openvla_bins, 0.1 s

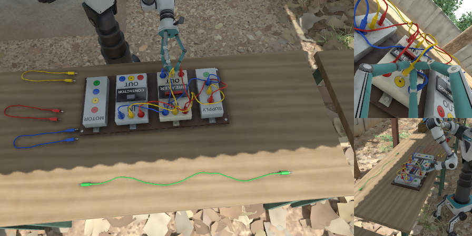R -20 -194 967, 9 99 -9, -98 7 -21, 8, tips 0 -14 199, 7 5 198, -7 5 198. Base. Camera 876, -2 -44 -90

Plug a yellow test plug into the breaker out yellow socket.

128 129 129 128 128 128 0 128 128 128 128 128 128 128 128 128 128 128 128
